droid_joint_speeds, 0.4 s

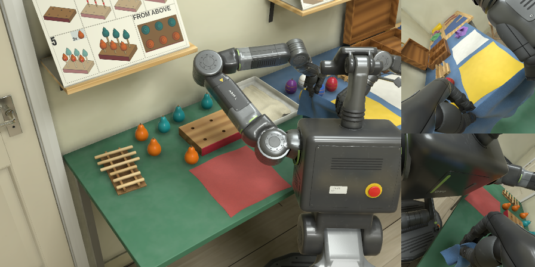R joints 124 43 -78 125 138 -73 -42, 299 -66 138, 0 0 -100, -59 80 0, 0, tips 16 40 124, 21 52 126, 5 52 126, -13 47 122, -28 50 110. L joints -40 139 85 120 103 -59 30, 439 37 156, 1 0 -100, -59 81 0, 0, tips 15 -41 124, 23 -51 126, 7 -49 125, -12 -47 121, -28 -49 110. Torso joints 110. Base. Camera -971 414 1083, 78 2 -62, 2 -100 0

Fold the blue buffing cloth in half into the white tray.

[-0.01, 0.01, -0.01, 0.01, -0.01, 0.01, 0.00, 1.00, 0.000, 0.000, 0.000, 0.000, 0.000, 0.000, 0.000, 0.000, 0.000, 0.000, 0.000, 0.000, 0.000, 0.000, 0.000, -0.01, 0.00, -0.01, 0.02, -0.02, 0.02, 0.02, 1.00, 0.000, 0.000, 0.000, 0.000, 0.000, 0.000, 0.000, 0.000, 0.000, 0.000, 0.000, 0.000, 0.000, 0.000, 0.000, 0.000, 0.000, 0.000, 0.000]
